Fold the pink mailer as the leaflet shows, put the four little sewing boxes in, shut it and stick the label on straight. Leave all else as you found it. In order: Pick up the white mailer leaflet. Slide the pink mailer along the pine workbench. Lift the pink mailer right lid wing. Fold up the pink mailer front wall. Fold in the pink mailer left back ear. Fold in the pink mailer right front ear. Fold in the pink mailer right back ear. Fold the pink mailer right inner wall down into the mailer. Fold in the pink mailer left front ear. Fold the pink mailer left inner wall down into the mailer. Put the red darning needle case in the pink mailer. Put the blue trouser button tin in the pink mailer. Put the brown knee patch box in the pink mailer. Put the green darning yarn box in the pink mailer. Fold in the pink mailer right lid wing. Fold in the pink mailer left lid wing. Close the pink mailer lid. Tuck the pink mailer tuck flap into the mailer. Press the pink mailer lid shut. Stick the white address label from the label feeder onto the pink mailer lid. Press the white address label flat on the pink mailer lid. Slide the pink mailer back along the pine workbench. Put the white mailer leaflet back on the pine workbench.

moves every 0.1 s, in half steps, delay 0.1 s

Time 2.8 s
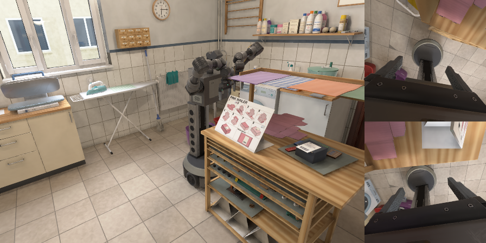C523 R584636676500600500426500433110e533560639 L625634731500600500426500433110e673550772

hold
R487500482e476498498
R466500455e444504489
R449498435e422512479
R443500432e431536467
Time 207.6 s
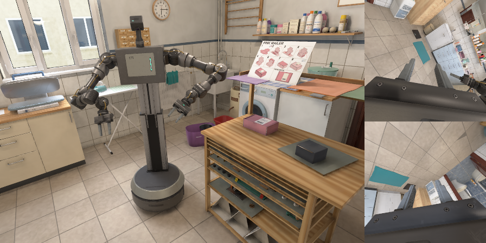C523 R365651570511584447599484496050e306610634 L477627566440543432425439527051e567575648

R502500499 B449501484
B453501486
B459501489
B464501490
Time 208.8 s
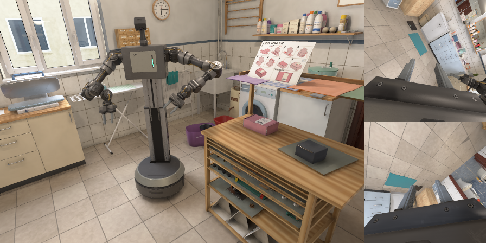C523 R358651607508584446598484489050e303610673 L470627595436543436427439532051e565575672

B510501528
R503500498 L504500500 B513501537
B516501545
R503500498 L503500501 B518501553
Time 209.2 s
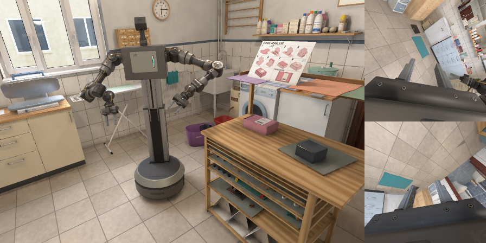C523 R370651597512584447599484498050e311610656 L482627596442543431425439525051e570575682

B521501561
R502500499 L503502501500498500500 B523502568
B526502574
R504500500 B527502578
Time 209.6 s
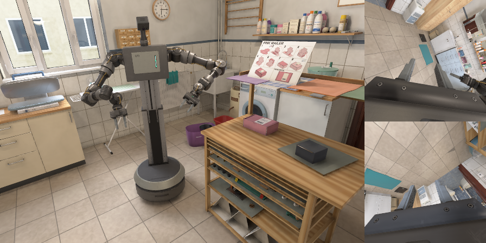C523 R397651581522584450597484517050e329610626 L507627601457543421421439510051e579575703

B527502579
R501500502500498500500 B528502583
B528502583
B529503585
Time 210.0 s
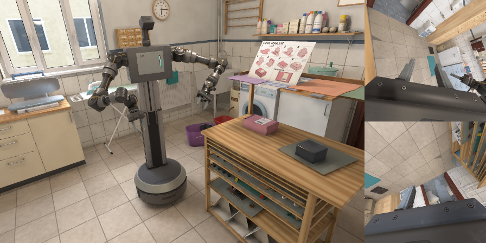C523 R435651568533584457591484539050e358610596 L537627613476543413421439492051e583575729

B528503584
B528502580
B526502574
B525502572
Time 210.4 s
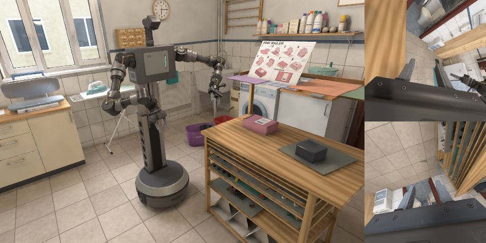C523 R475651564542584466579484560050e393610574 L564628632497543410425439473051e581575755

R497498499 B523502568
L498498501 B520502560
B518502554
B515501544
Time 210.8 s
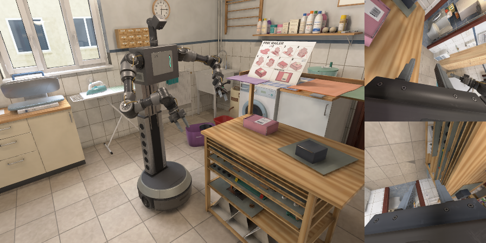C523 R507651568548584475566484574050e423610563 L581627652514543411432439459051e575575775

L497498499 B512501536
R495500499 B508501527
L496498498 B505501518
R495498499500502500500 L496498498500502500500
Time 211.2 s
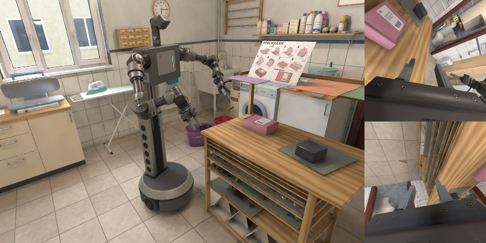C523 R522651572550584480558484580050e436610559 L589627663523543413436439453051e571575783

hold
hold
hold
hold
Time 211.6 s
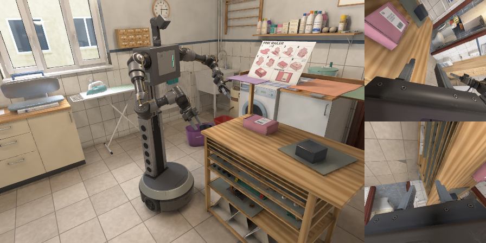C523 R523651572550584479559484579050e437609559 L589627663522543413436439453051e571575783

L501488541498498497500 B500500500
L501474583495498491503
L502466608494496490500
L501464607494496490500
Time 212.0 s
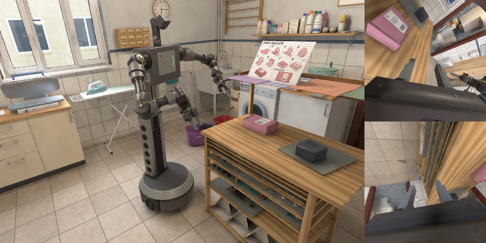C523 R523651572550584480559484579050e437609559 L589624673525541412434441454054e565569795

L508458600494496490500
L519448591494498490500
L530436578493498492500
L538426568494498494500
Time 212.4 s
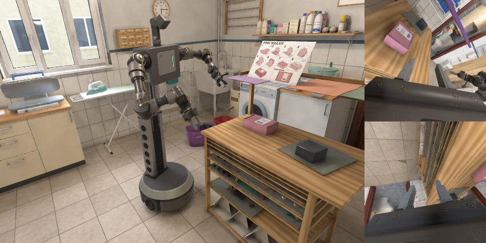C523 R523651572550584479559484579050e437609559 L592613695530535411431443455054e555556808

L546418554496496493500
L550412545496498493500
L552410536496498493500
L553410534497498495500
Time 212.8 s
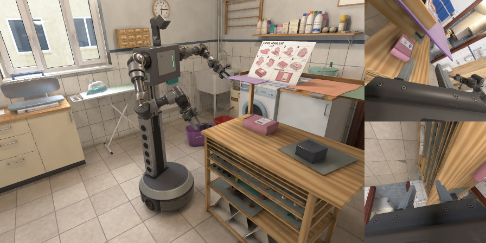C523 R523651573550584479559484579050e437609559 L601598704533531411430445455054e547546814

L553412534497498495500
L556408534497498495500
L556410532497498495500
L560414522497498495500
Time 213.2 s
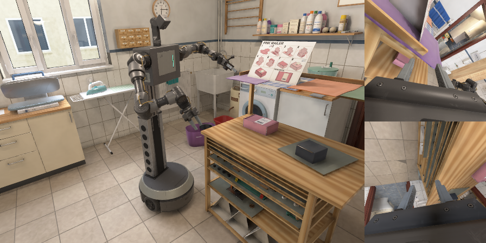C523 R523651572550584479559484579050e437609559 L613577712535527411428447455054e544542817

L570422505496498493500
L579432483496496493500
L584448461496496493500
L585464444496498493500
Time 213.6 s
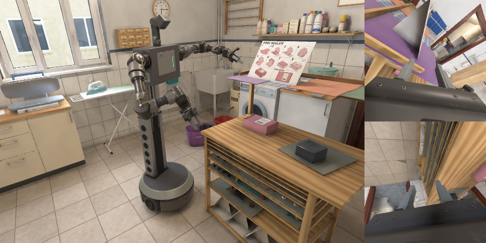C523 R523651573550584479559484579050e437609559 L628563710538523410427449455054e551546812

L583476432496498493500e578538432
L575482434497496495500e571526432
L548488455
hold
